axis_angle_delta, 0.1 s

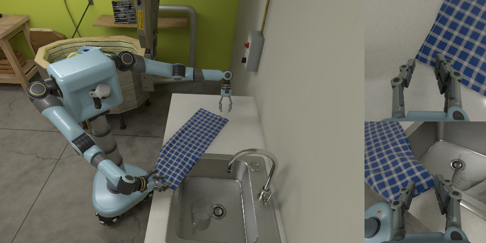R 651 44 983, 9 81 -57, 99 -15 -6, 40. L 469 681 976, 42 -40 -82, -75 -65 -7, 40. Camera 1243 -340 2031, -56 47 -68, 65 76 -1

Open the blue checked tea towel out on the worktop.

right position: -0.3 -2.0 0.6; rotation: 0.37 -0.89 0.27 1.8
left position: -0.2 -0.1 1.3; rotation: 0.67 0.15 -0.73 2.1
